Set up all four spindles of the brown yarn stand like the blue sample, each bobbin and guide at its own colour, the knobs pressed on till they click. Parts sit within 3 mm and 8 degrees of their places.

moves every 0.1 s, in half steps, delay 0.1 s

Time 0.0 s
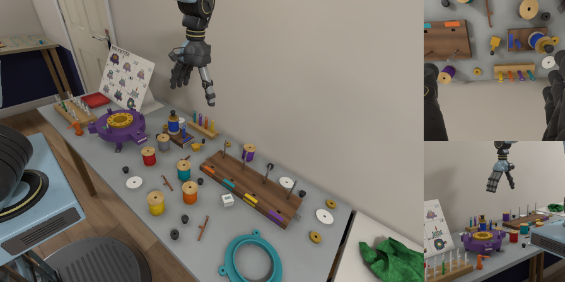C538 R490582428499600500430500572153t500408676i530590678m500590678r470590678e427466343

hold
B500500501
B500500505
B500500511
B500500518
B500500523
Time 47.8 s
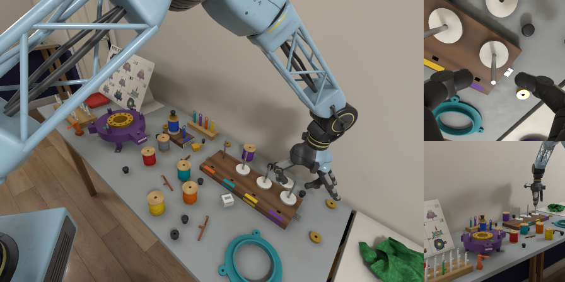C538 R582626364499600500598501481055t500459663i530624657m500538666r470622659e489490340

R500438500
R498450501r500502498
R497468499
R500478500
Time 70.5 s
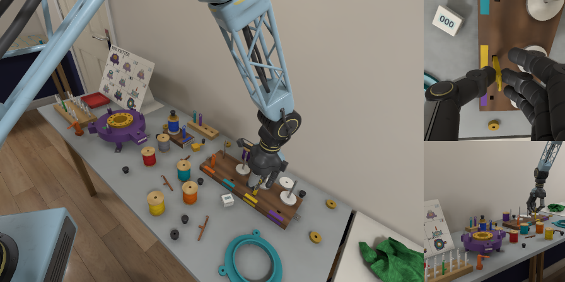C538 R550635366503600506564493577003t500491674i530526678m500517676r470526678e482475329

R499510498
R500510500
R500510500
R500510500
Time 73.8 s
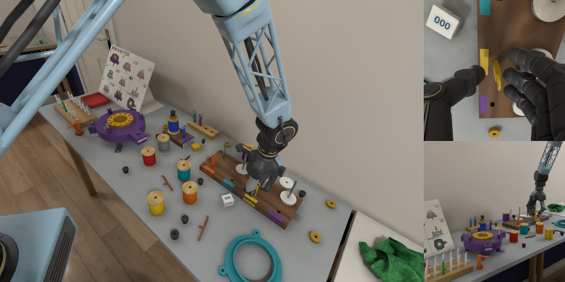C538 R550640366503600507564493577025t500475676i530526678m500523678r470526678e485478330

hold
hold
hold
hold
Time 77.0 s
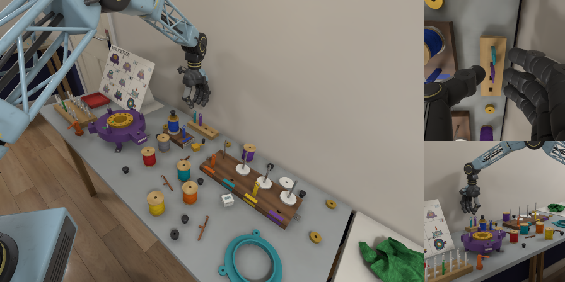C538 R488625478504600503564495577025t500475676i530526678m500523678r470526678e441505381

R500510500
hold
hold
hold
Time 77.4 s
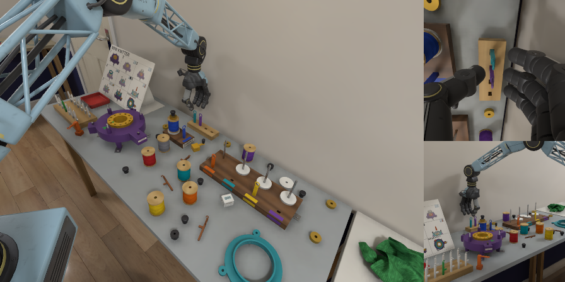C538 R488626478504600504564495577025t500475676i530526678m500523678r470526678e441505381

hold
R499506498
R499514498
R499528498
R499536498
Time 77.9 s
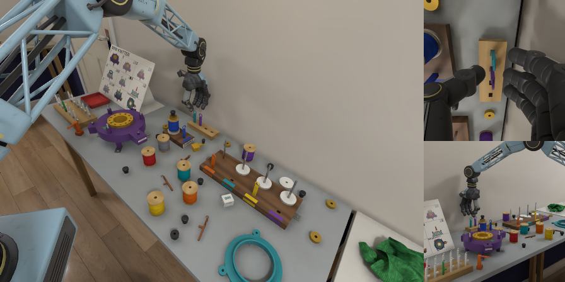C538 R487629478504600504564495577025t500475676i530526678m500523678r470526678e441506382

R499542498502500499500
R500542500
R500536500
R500528500
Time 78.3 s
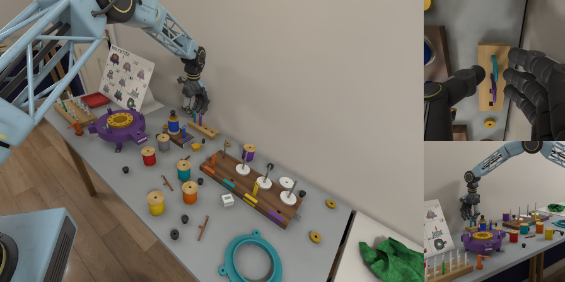C538 R487636478504600504564494577025t500475676i530526678m500523678r470526678e441509383

R500518500
R500512500
hold
hold
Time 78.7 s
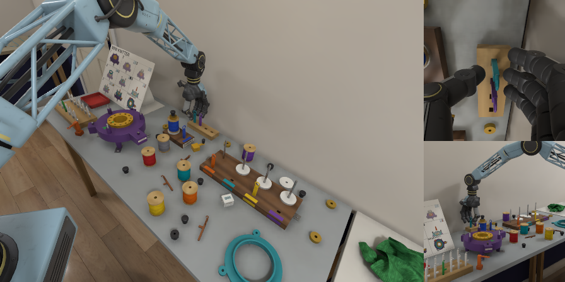C538 R487640478504600504564494577025t500475676i530526678m500523678r470526678e442511384

hold
Rt500514496m500490496
hold
Rt500514496m500490496
Rt500512497m500491497
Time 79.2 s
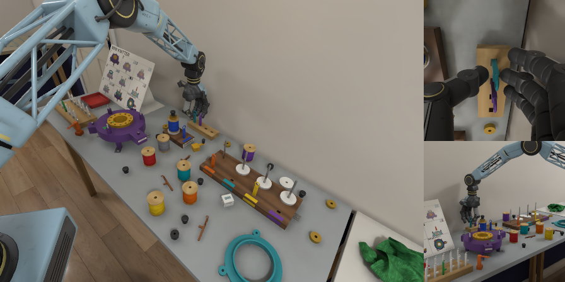C538 R487640478504600505564494577007t500485673i530526678m500515675r470526678e442512384

Rt500511497m500490496
Rt500510498
Rt500510498
Rt500511497
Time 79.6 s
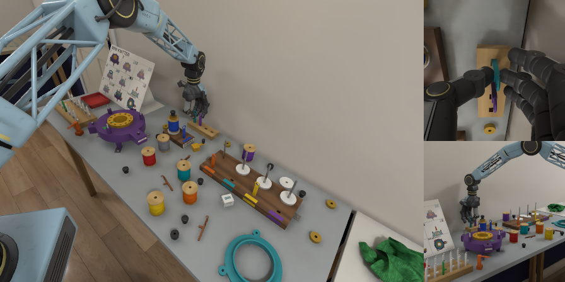C538 R487640478504600505564494577003t500489673i530526678m500515675r470526678e442512384

hold
Rm500488495
hold
hold
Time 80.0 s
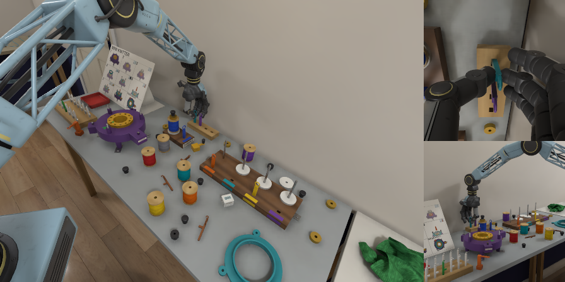C538 R487640478504600505564494577003t500491674i530526678m500517675r470526678e442511384

R500488500
R500472500
R500444500
R499420498
R502398492
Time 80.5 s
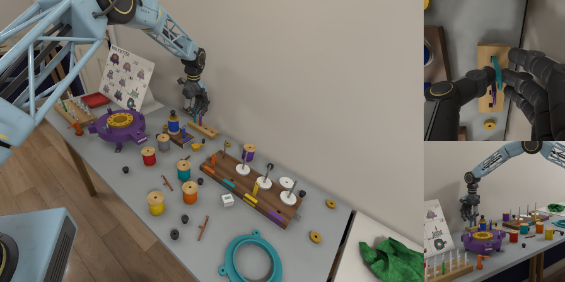C538 R487632478504600505564494577003t500491674i530526678m500517675r470526678e441506382

R506392480
R523408450
R537434420
R548464396
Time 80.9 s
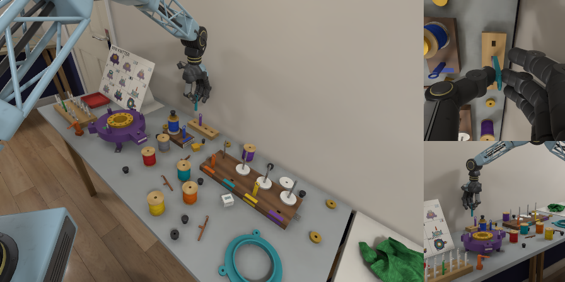C538 R489614474504600505564493577003t500491674i530526678m500517675r470526678e440496375

R549482391
R550492388499500503500
R550492388
R552492387
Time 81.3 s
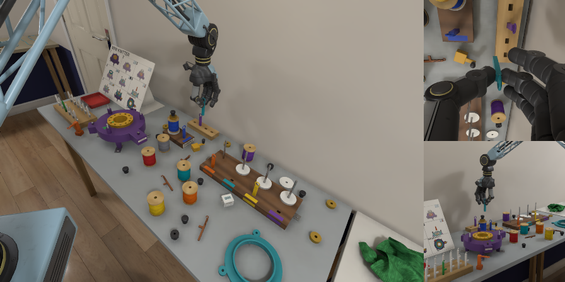C538 R499609452504600505564493577003t500491674i530526678m500517675r470526678e444481363

R550492388
R548492389
R550492388500500500500
R550492388
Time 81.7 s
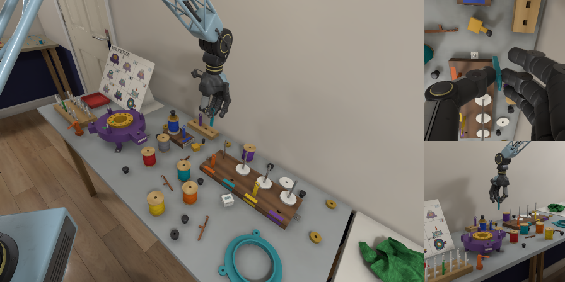C538 R510607427503600506564494577003t500491674i530526678m500517675r470526678e449469347

R550492388
R550492388
R550492388
R550498388
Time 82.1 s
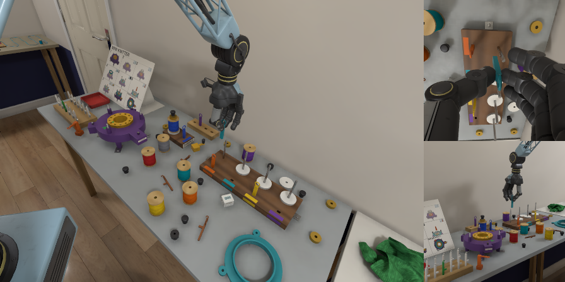C538 R519606407503600506564493577003t500491674i530526678m500517675r470526678e452464338

R549512394
R539546416
R528578442
R512594471
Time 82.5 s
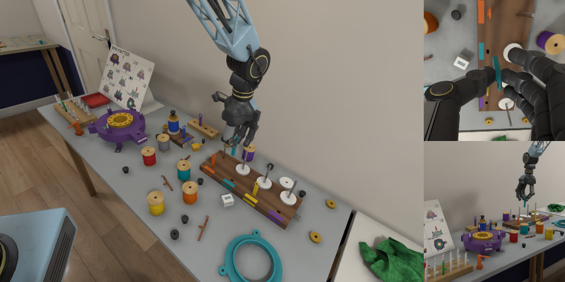C538 R529611384503600506564493577003t500491674i530526678m500517675r470526678e461463331

R505588490
R499572498
R498558501
R498538501
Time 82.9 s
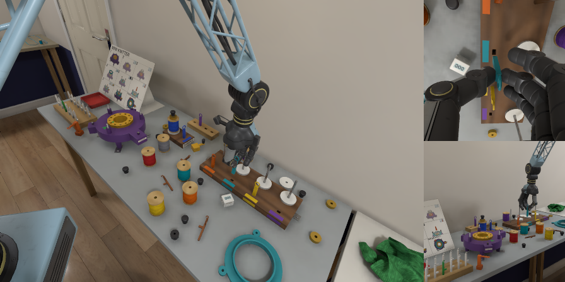C538 R531627382503600506564494577003t500491674i530526678m500517675r470526678e467469335

R500522500
R500510500
hold
hold
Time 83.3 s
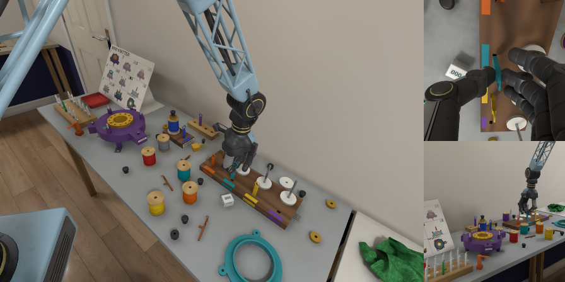C538 R530632382503600506564494577003t500491674i530526678m500517675r470526678e469472337

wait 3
R500504500
R500508500
R500510500
R500510500
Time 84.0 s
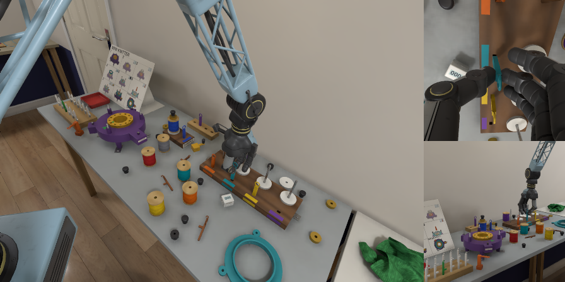C538 R530633382503600506564494577003t500491674i530526678m500517675r470526678e470472338

R500510500
R500512500
R500512500
R500512500
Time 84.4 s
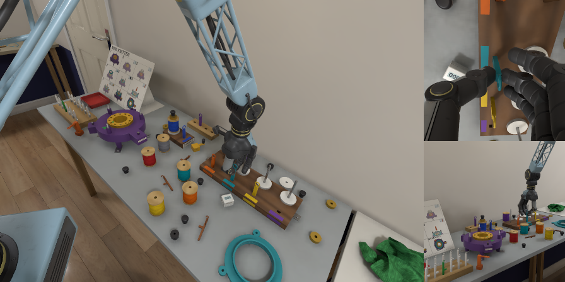C538 R531636382503600506564494577003t500491674i530526678m500517675r470526678e471473338

R500512500
R500512500
R500512500501500497500
R498510501
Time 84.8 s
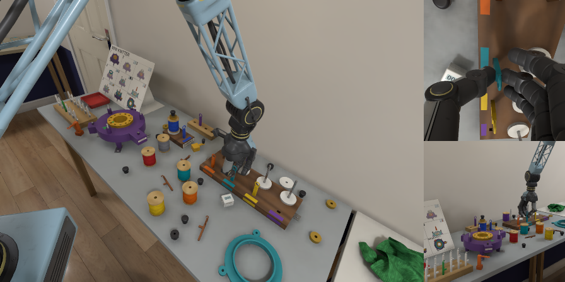C538 R531638382503600506564494577003t500491674i530526678m500517675r470526678e472475340

R498506501
hold
hold
hold
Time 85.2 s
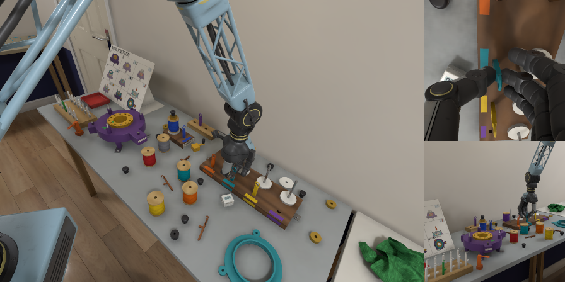C538 R531639382504600506564493577003t500491674i530526678m500517675r470526678e472475340

Rt500491500m500505499
Rt500493499m500504499
Rt500494498m500504499
Rt500491500m500506501
Rt500489502m500503502
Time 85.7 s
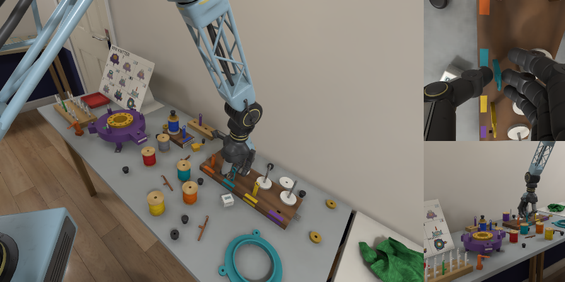C538 R531640382504600506564493577013t500485673i530526678m500521674r470526678e472475340

Rt500491503m500500502
hold
Rm500499501
Rm500500502
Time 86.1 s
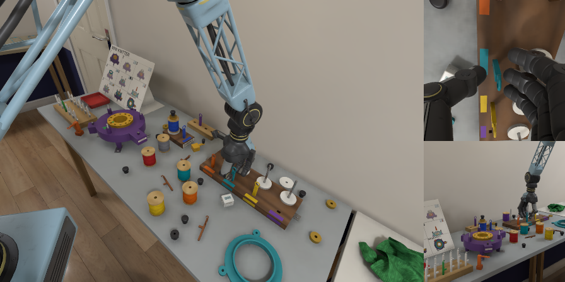C538 R531640382504600506564493577023t500476676i530526678m500522677r470526678e472475340

hold
Rm500500501
hold
R499498498
R499488498
R500474500
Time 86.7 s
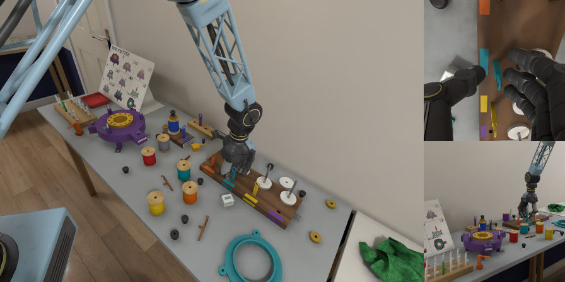C538 R530639382504600506564493577024t500475676i530526678m500523678r470526678e472475340

R499448503
R496426509
R488410529
R476412555
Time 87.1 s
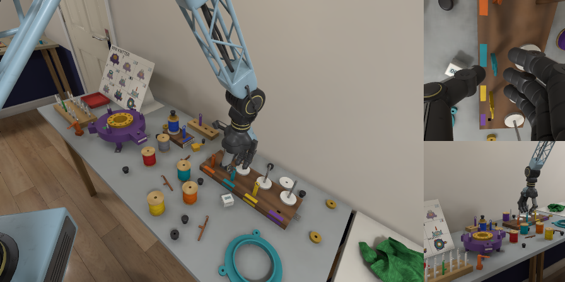C538 R530628383504600506564492577024t500475676i530526678m500523678r470526678e467470337

R465434583
R460460601498498501500
R456488610
R456502613
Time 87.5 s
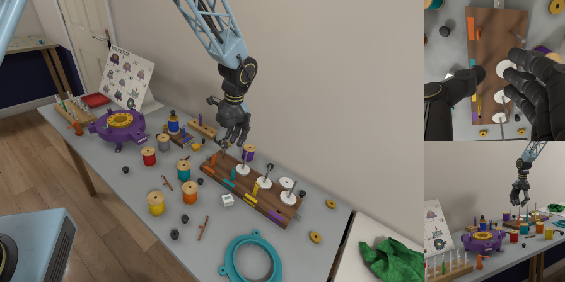C538 R522616403504600506563493577024t500475676i530526678m500523678r470526678e456468342

R453512613
R454514612
R454516612
R457516612500500500500
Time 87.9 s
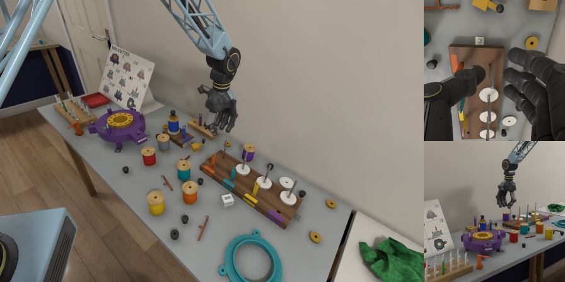C538 R514618423504600505563494577024t500475676i530526678m500523678r470526678e453473351

R454516612
R454516612
R455516609
R459514607
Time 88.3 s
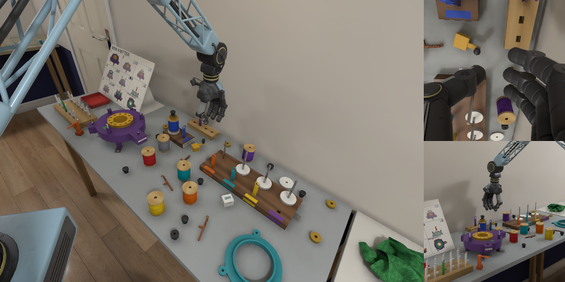C538 R504622449504600504563494577024t500475676i530526678m500523678r470526678e447487366

R461514596
R467512582501500502500
R473510566
R481508552
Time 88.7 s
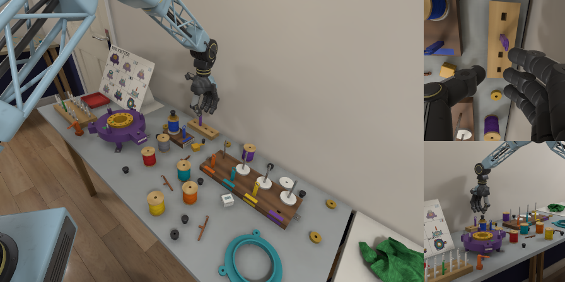C538 R497624466503600504563495577024t500475676i530526678m500523678r470526678e445498375

R486504535
R489502521
R496500509
hold
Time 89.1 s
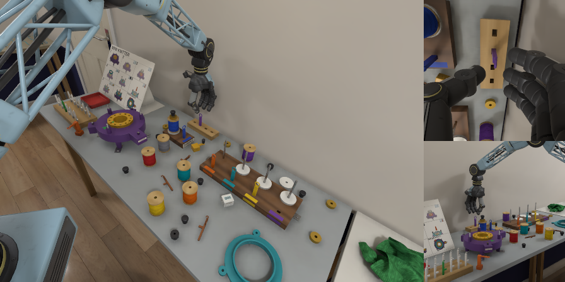C538 R495625472503600504563495577024t500475676i530526678m500523678r470526678e444501378

hold
hold
R499506498
R500514500
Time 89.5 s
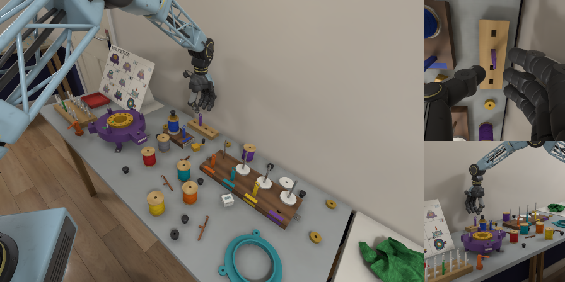C538 R495625472503600505563494577024t500475676i530526678m500523678r470526678e444501378

R500528500499500498500
R501538502
R500546500
R502544499502502499500
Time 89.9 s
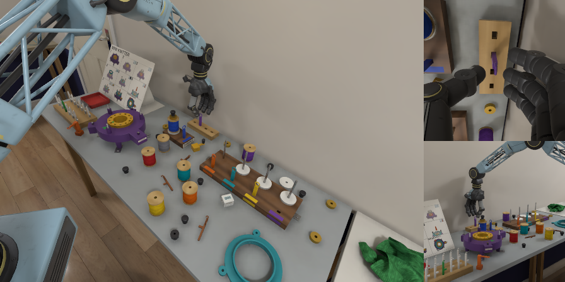C538 R495631472504600504563494577024t500475676i530526678m500523678r470526678e444504379

R501540497
R500530500
R500520500
R500512500
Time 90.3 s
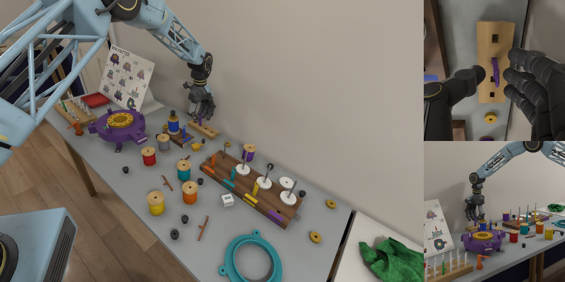C538 R495639471504600505564494577024t500475676i530526678m500523678r470526678e445508381

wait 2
R500500500
hold
Rt500508501m500495501
Rt500514496m500490496
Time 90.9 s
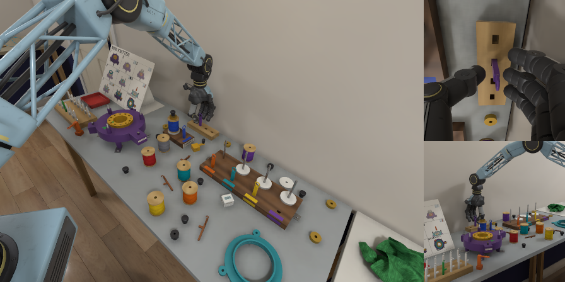C538 R495640471504600505564494577024t500475676i530526678m500523678r470526678e445508382

Rt500515496m500490497
Rt500515494m500490496
Rt500513495m500490496
Rt500512496
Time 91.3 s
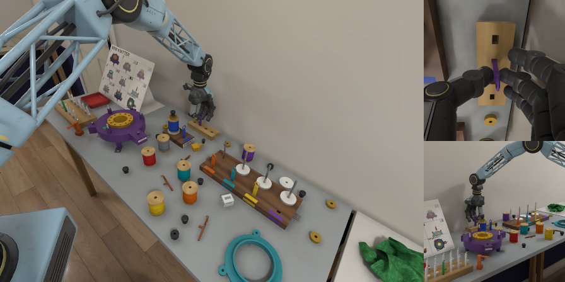C538 R495640471504600505564494577004t500488673i530526678m500515676r470526678e445508382

hold
Rm500489495
Rm500488495
Rm500487495
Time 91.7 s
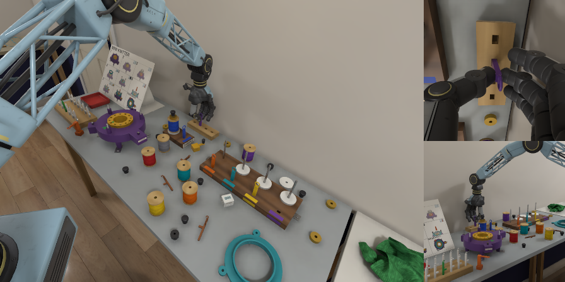C538 R495640471504600505564494577003t500491673i530526678m500517676r470526678e445508382

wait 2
R500486500
R500470500
R502440496
R505420490
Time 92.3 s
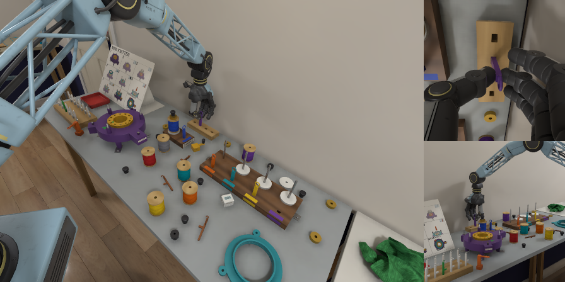C538 R495636472504600505564494577003t500491673i530526678m500517676r470526678e445507381

R519404469
R533408444
R550426419
R558448404
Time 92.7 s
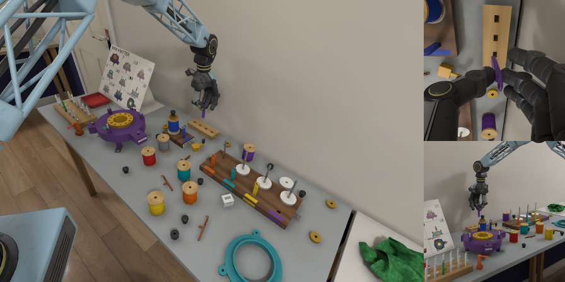C538 R500618464504600505564493577003t500491673i530526678m500517676r470526678e445495374

R564470396
R565480393
R567484392
R565484393
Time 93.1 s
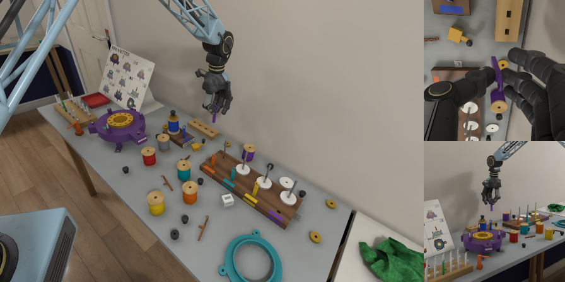C538 R514611440504600505564493577003t500491673i530526678m500517676r470526678e451480359

R565484393
R565484393
R568484393
R568484393500498500500
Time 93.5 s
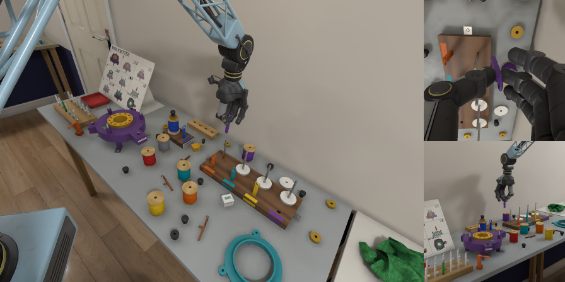C538 R528608418504600505564493577003t500491673i530526678m500517676r470526678e457472347

R565484393
R565482393
R565482393
R565484393
